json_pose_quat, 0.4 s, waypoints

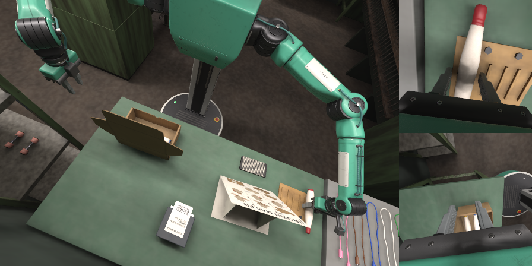R 534 -353 283, 1 -1 -100, -100 -6 0, 38. L 530 762 30, 1 -1 -100, 1 -100 1, 52. Base. Camera 812 155 864, -46 -3 -89, -36 92 15
{"right": {"position": [0.534, -0.353, 0.283], "rotation": [0.003, 0.727, -0.686, 0.006], "gripper": 0.038}, "left": {"position": [0.530, 0.762, 0.030], "rotation": [0.003, 1.000, 0.006, 0.005], "gripper": 0.052}, "base": [0.000, 0.000, 0.000]}

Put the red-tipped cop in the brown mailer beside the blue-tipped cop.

{"left": {"position": [0.530, 0.762, 0.031], "gripper": 0.029}}
